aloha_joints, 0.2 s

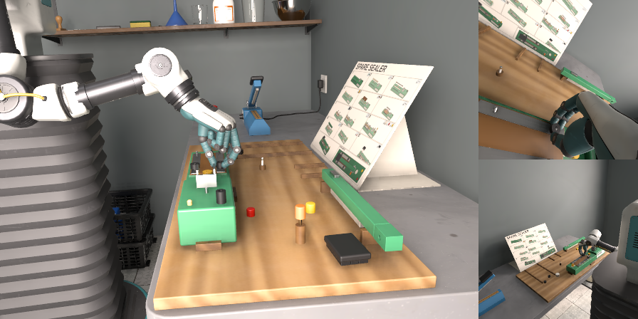R joints 2 18 101 5 -68 24, 459 -354 91, 0 1 -100, 95 -32 0, 9, tips 12 35 124, 24 59 125, 6 59 125, -10 42 56, -22 42 51. Torso joints 397. Base. Camera 377 -1151 315, 15 95 -27, 99 -17 -5
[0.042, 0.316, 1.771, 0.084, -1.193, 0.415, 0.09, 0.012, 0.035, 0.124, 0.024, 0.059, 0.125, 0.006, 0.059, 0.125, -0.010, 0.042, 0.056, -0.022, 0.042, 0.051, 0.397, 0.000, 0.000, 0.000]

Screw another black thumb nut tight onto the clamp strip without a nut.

[0.137, 0.144, 1.653, -0.340, -1.357, 0.865, 0.00, 0.021, 0.065, 0.110, 0.021, 0.044, 0.119, 0.005, 0.045, 0.118, -0.011, 0.041, 0.057, -0.021, 0.041, 0.051, 0.397, 0.000, 0.000, 0.000]
